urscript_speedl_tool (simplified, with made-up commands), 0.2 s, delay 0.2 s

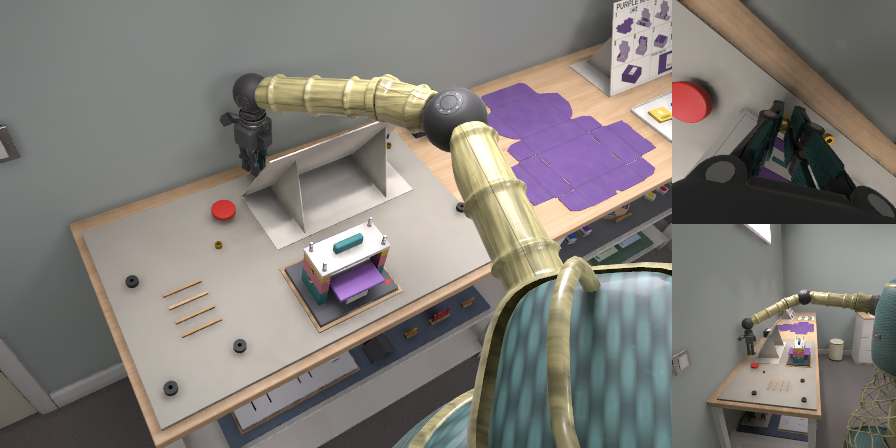R -113 1023 1000, 0 100 1, 60 0 80, 13. Base. Camera 1097, 8 78 62, 100 -10 0

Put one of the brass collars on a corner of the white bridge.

speedl(in_tool([-0.061, -0.009, -0.225, -0.01, -0.01, -0.23]), a=5)
rq_move(255)
set_base([0.000, 0.000, 0.00])
